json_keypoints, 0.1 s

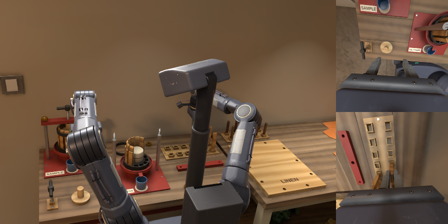R 581 -263 106, 0 0 -100, 100 0 0, 10. L 331 284 212, 0 0 -100, -1 -100 0, 62. Base. Camera -809 387 988, 83 -30 -46, -31 -95 7
{"right": {"points": [581.7, -262.7, 225.9, 566.0, -262.5, 106.0, 596.3, -262.6, 105.8]}, "left": {"points": [331.4, 284.4, 331.8, 330.5, 243.4, 211.9, 331.3, 325.1, 211.8]}, "base": [0.0, 0.0, 0.000]}

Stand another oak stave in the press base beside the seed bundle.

{"right": {"points": [581.6, -263.0, 225.9, 571.2, -262.6, 106.0, 591.2, -262.6, 105.9]}, "left": {"points": [331.5, 284.6, 331.8, 330.5, 243.5, 211.9, 331.4, 325.2, 211.7]}, "base": [-0.2, 0.0, 0.000]}
